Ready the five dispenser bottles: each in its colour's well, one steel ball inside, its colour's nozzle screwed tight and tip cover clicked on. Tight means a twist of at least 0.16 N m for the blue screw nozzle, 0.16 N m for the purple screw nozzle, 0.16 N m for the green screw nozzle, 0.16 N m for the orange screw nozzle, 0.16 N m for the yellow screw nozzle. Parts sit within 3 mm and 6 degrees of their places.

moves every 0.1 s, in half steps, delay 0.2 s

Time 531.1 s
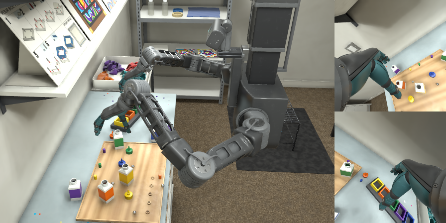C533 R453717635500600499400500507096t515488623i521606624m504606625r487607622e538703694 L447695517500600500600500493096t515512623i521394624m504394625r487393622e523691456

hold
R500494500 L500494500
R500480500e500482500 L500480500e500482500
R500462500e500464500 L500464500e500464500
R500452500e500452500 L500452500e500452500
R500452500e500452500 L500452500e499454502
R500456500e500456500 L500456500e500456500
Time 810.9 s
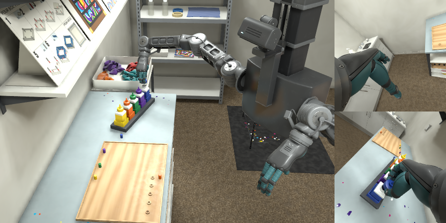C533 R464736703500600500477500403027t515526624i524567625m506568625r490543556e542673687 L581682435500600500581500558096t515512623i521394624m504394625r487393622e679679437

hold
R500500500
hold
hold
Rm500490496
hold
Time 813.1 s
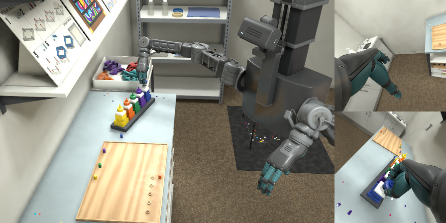C533 R464737703500600501476501403027t515526624i524567625m506568625r490543556e544687688 L581682435500600500581500558096t515512623i521394624m504394625r487393622e678679437

hold
R500510500499500502500
R501522498497500503500
R503524499
R500520500
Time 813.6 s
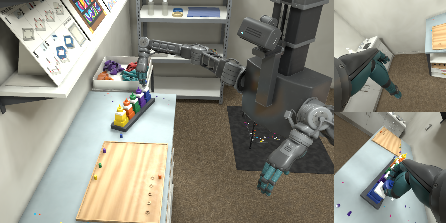C533 R463737703500600500476500403027t515526624i524567625m506568625r490543556e544689688 L581682435500600500581500558096t515512623i521394624m504394625r487393622e678679437

R500516500
R498514499
R500510500
hold
hold
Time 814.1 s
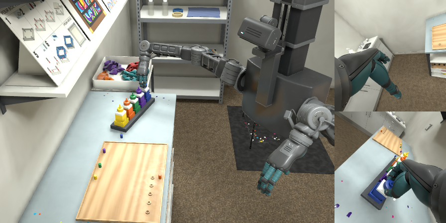C533 R464743702500600499476499403027t515526624i524567625m506568625r490543556e544690688 L581682435500600500581500558096t515512623i521394624m504394625r487393622e678679437

hold
R500504500501544498500
R500504500499590497500
R504504500498612499500
R503504499498612499500t503520495e617508521
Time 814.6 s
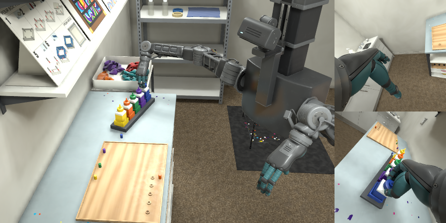C533 R463743703500600499458499409027t515525624i524566625m506567624r490543556e548691689 L581682435500600500581500558096t515512623i521394624m504394625r487393622e678679437

R502502501499602502500
R502502501499592502500
R502502501500584500500e550462506
R502502501498580499500
R502504501497576501500e516462503
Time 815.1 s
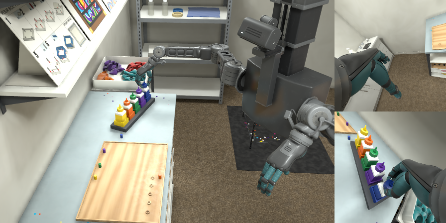C533 R464743702500600499403500477027t515525624i524566625m506567624r490543556e574691695 L581682435500600500581500558096t515512623i521394624m504394625r487393622e679679437

R503504499500576500500e504476502 Le496502498
R503504499501578498500
R501504498500580500500
R502504501499588497500e463496500
R503504499499600497500 Le502498501
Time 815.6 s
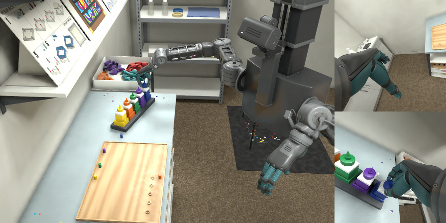C533 R463743702499600498410500544027t515525624i524566625m506567624r490543556e577682696 L581682435500600500581500558096t515512623i521394624m504394625r487393622e678679437

R501504498499610497500
R501504498501612498500e407506484
R501504498500614496500
R503504499500614496500
R503504497500590496500
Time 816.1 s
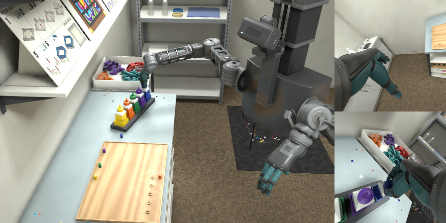C533 R463743703498600498481501598027t515525624i524566625m506567624r490543556e562682694 L581682435500600500581500558096t515512623i521394624m504394625r487393622e679679437

R502504496499546497500
hold
hold
R502504496501500498500
hold
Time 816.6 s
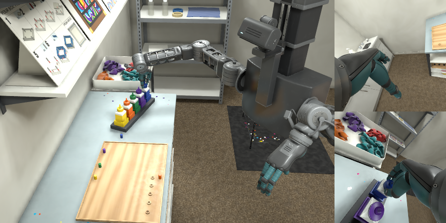C533 R463743703499600499531502595027t515525624i524566625m506567624r490543556e546683689 L581682435500600500581500558096t515512623i521394624m504394625r487393622e678679437

hold
R500500500500500500500
hold
hold
R501502498
